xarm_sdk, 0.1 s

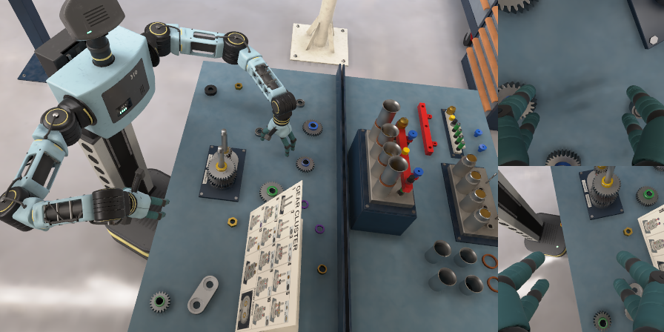R 421 -288 1165, -10 50 -86, 98 19 0, 79, tips 19 -48 131, 19 48 131, -19 48 131, -19 -48 131. L 578 248 939, 0 0 -100, -99 16 0, 102, tips 19 59 131, 19 -59 131, -19 -59 131, -19 59 131. Base. Camera 885 -597 2113, -25 49 -83, 87 49 3
right.set_servo_cartesian([420.9, -287.7, 1164.9, -179.7, -30.4, 100.7])
right.set_gripper_position(604)
right.move_thumb(18.6, -48.0, 131.1)
right.move_index(18.6, 47.6, 131.1)
right.move_middle(-18.6, 47.8, 131.2)
right.move_ring(-18.6, -47.7, 131.3)
left.set_servo_cartesian([577.6, 248.4, 939.2, 179.9, -0.1, -99.1])
left.set_gripper_position(773)
left.move_thumb(18.7, 59.0, 131.3)
left.move_index(18.6, -58.9, 131.5)
left.move_middle(-18.6, -59.0, 131.0)
left.move_ring(-18.6, 59.0, 131.3)
base.move(0.0, 0.0, 0.0)

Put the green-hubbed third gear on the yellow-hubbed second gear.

right.set_servo_cartesian([421.1, -289.5, 1164.4, -179.7, -30.5, 100.7])
right.set_gripper_position(606)
right.move_thumb(18.6, -48.1, 131.0)
right.move_index(18.6, 47.9, 131.0)
right.move_middle(-18.6, 48.2, 131.2)
right.move_ring(-18.6, -47.9, 131.3)
left.set_servo_cartesian([578.3, 247.0, 939.3, 179.8, 0.0, -99.1])
left.set_gripper_position(770)
left.move_index(18.6, -58.8, 131.5)
left.move_middle(-18.6, -59.0, 131.1)
base.move(19.9, -48.7, 0.0)
